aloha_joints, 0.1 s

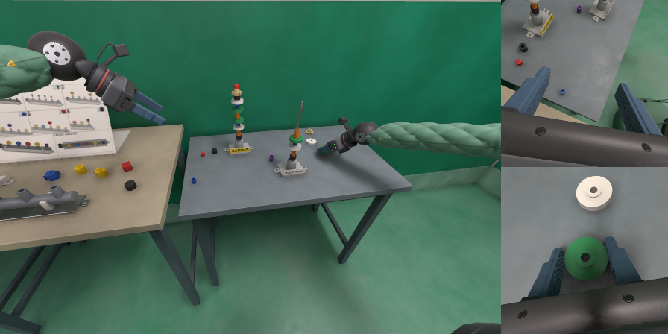R joints 104 72 -123 102 -92 25 2, 834 -494 27, 63 32 -71, 46 -89 0, 49. L joints 105 61 -91 119 -62 54 -22, 688 145 316, 16 -69 -71, -97 -23 0, 80. Torso joints 514. Camera 145 -17 544, 76 -14 -64, -18 -98 0
[1.836, 1.056, -1.592, 2.073, -1.088, 0.945, -0.390, 0.72, 1.810, 1.261, -2.140, 1.772, -1.599, 0.428, 0.039, 0.44, 0.514]

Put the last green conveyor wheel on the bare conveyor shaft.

[1.836, 1.057, -1.592, 2.074, -1.088, 0.945, -0.390, 0.72, 1.850, 1.290, -2.112, 1.824, -1.611, 0.496, 0.061, 0.33, 0.515]
